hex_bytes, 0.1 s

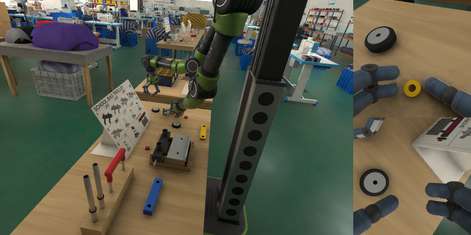R -143 563 1299, -11 84 -53, -69 -45 -57, 30, tips 0 -24 129, 12 23 131, -12 23 130. L -14 674 1259, -50 54 68, 87 29 40, 28, tips 0 23 129, 12 -22 130, -12 -22 130. Base. Camera 685, 3 49 87, 100 -7 0

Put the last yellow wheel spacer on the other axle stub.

800800800800800800C22800800800800800800800800800800800800800800800C5F800800800800800800800800800800800800
